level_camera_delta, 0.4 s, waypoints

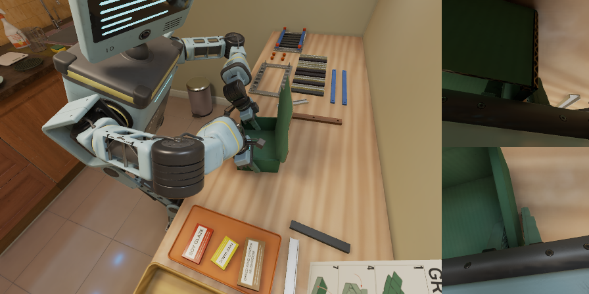R 93 650 466, 50 87 -7, -14 1 -99, 20. L 124 651 697, 49 87 -7, 13 0 99, 29. Base. Camera 677, -5 75 66, 100 7 0

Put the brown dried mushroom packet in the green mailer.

R496492501500500499510 L496493501499501498501 B500500500
